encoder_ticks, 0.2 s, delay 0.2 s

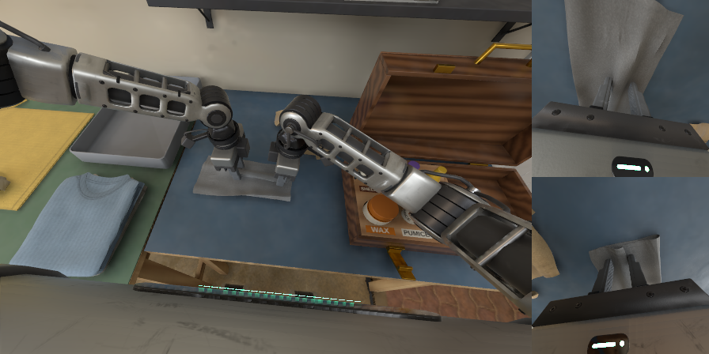R joints 44 13 -61 93 -133 98 157, 406 -10 16, 0 10 -99, -100 8 1, 27. L joints 87 32 -116 100 85 -57 -25, 416 108 18, 0 -11 -99, 100 -7 0, 30. Torso joints 426. Base. Head 5 58. Camera 109 6 484, 53 5 -85, 9 -100 0
2543,2201,1357,3104,538,3161,3832,27,3040,2411,725,3181,3017,1396,1759,30,426,0,0,2048,2105,2707

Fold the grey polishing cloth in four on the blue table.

2540,2202,1355,3098,535,3154,3829,27,3034,2410,723,3176,3014,1400,1757,30,426,0,0,2048,2104,2707
